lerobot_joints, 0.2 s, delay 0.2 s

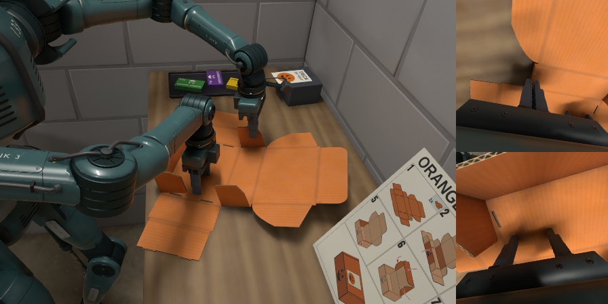R joints 78 -11 -99 66 -101 79 -93, 425 134 15, 4 0 -100, 13 99 1, 59. L joints 84 49 -96 86 -96 74 -150, 537 287 65, 12 -2 -99, -13 -99 0, 3. Torso joints 456. Base. Camera 552 -491 660, -8 75 -65, 99 14 4
{"right_j1.pos": 77.6, "right_j2.pos": -11.0, "right_j3.pos": -99.2, "right_j4.pos": 66.3, "right_j5.pos": -100.6, "right_j6.pos": 78.6, "right_j7.pos": -93.1, "right_grip.pos": 54, "left_j1.pos": 84.1, "left_j2.pos": 49.3, "left_j3.pos": -95.7, "left_j4.pos": 85.6, "left_j5.pos": -96.4, "left_j6.pos": 73.7, "left_j7.pos": -150.1, "left_grip.pos": 3, "t1.pos": 455.8, "forward.pos": 0.0, "left.pos": 0.0, "turn_left.pos": 0.0}

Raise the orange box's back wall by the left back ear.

{"right_j1.pos": 76.7, "right_j2.pos": -10.9, "right_j3.pos": -100.2, "right_j4.pos": 65.5, "right_j5.pos": -101.6, "right_j6.pos": 77.7, "right_j7.pos": -92.7, "right_grip.pos": 54, "left_j1.pos": 82.5, "left_j2.pos": 59.9, "left_j3.pos": -96.3, "left_j4.pos": 102.3, "left_j5.pos": -105.2, "left_j6.pos": 66.4, "left_j7.pos": -142.5, "left_grip.pos": 5, "t1.pos": 455.1, "forward.pos": -0.1, "left.pos": -0.1, "turn_left.pos": 0.0}
